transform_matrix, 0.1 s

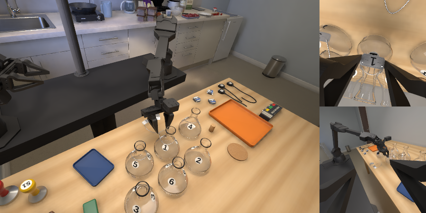R 207 -223 294, 44 87 -23, 90 -43 8, 66. L 488 73 93, 47 -13 -87, 21 98 -4, 44. Camera 761 -245 591, -52 54 -67, 66 75 9
right matrix: 0.032 0.897 0.440 0.207 0.245 -0.434 0.867 -0.223 0.969 0.080 -0.233 0.294; gripper: 0.066
left matrix: -0.858 0.206 0.471 0.488 0.161 0.978 -0.134 0.073 -0.488 -0.039 -0.872 0.093; gripper: 0.044

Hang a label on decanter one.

right matrix: 0.031 0.898 0.440 0.206 0.244 -0.433 0.868 -0.223 0.969 0.081 -0.233 0.294
left matrix: -0.861 0.197 0.469 0.488 0.155 0.980 -0.128 0.074 -0.484 -0.038 -0.874 0.077; gripper: 0.042
